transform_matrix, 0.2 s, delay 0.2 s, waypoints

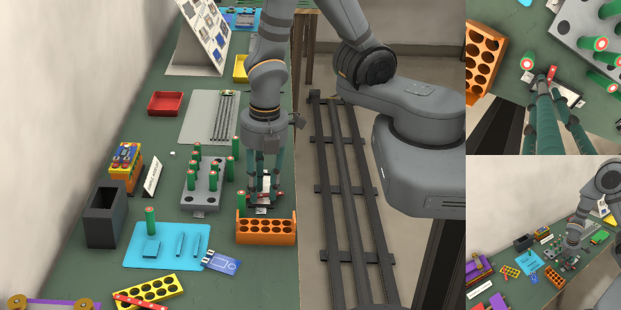R 393 10 25, 0 0 -100, 96 -27 0, 34. Base. Camera 388 1011 762, 6 -84 -54, -100 -7 0
matrix: 0.269 0.963 -0.003 0.393 0.963 -0.269 0.001 0.010 0.000 -0.003 -1.000 0.025; gripper: 0.034
base: 0.000 0.000 0.000

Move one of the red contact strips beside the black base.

matrix: 0.259 0.966 -0.005 0.393 0.966 -0.259 0.005 0.010 0.003 -0.006 -1.000 0.023; gripper: 0.000
